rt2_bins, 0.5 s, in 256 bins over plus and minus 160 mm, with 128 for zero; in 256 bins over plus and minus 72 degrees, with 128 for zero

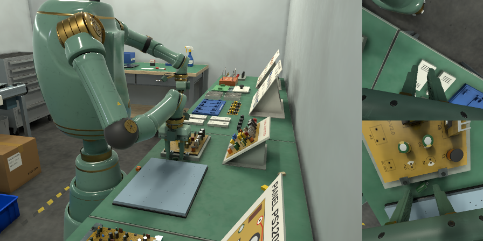R 324 -136 825, 0 0 -100, 94 -33 0, 41. L 370 288 907, 0 -1 -100, 3 100 0, 20. Base. Camera 297 -1138 1306, 5 95 -32, 100 -5 0

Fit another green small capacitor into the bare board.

0 128 128 120 128 128 128 160 128 128 128 128 128 128 209 128 128 128
